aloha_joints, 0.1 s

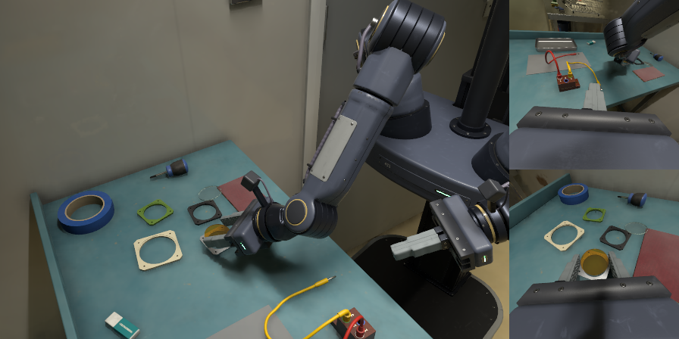R joints -41 78 -38 81 131 -53 132, 573 -195 30, 29 -79 -54, -94 -34 0, 53. L joints 14 40 1 142 138 59 -17, 428 104 104, 74 -57 -36, -59 -81 7, 0. Torso joints 502. Camera 896 296 633, -51 -60 -61, -74 67 -3
[0.253, 0.704, 0.010, 2.473, 2.406, 1.031, -0.290, 0.00, -0.716, 1.361, -0.670, 1.421, 2.294, -0.927, 2.299, 0.48, 0.502]

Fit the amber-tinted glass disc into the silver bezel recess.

[0.253, 0.704, 0.010, 2.473, 2.405, 1.031, -0.290, 0.00, -0.713, 1.371, -0.670, 1.417, 2.293, -0.923, 2.305, 0.46, 0.502]
